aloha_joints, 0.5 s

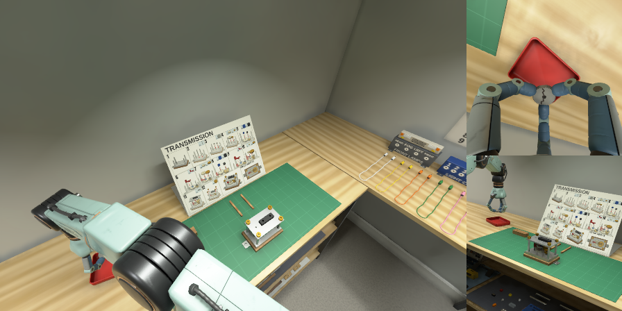R joints -56 65 40 -8 70 -57, 373 576 67, 1 -1 -100, -43 91 -1, 28, tips 0 -22 132, 19 10 131, -20 10 131. Torso joints 269. Base. Camera 57 201 725, 75 -8 -66, -11 -99 0
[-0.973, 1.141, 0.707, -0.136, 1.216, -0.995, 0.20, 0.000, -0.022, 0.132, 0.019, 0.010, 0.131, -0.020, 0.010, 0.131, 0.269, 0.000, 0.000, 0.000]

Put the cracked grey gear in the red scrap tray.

[-0.958, 1.200, 0.710, -0.149, 1.138, -1.311, 0.09, 0.000, -0.015, 0.128, 0.008, 0.004, 0.125, -0.008, 0.005, 0.125, 0.269, 0.000, 0.000, 0.000]
